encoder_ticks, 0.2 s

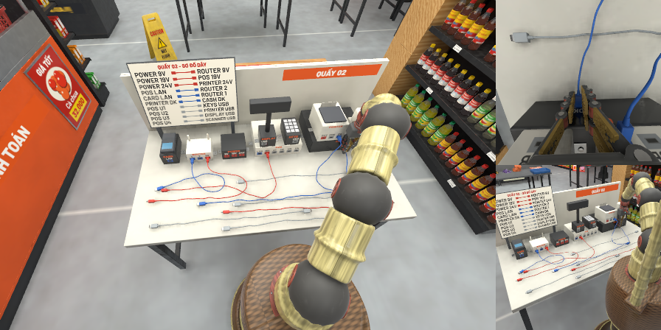R joints 50 55 17 55 2 50 -37, 539 -595 847, 5 -2 -100, 26 97 0, 14. Torso joints 253. Base. Camera 46 156 1735, 54 -21 -82, -36 -93 0
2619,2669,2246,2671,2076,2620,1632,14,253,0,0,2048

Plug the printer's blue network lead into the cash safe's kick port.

2620,2668,2246,2672,2076,2621,1631,24,253,0,0,2048
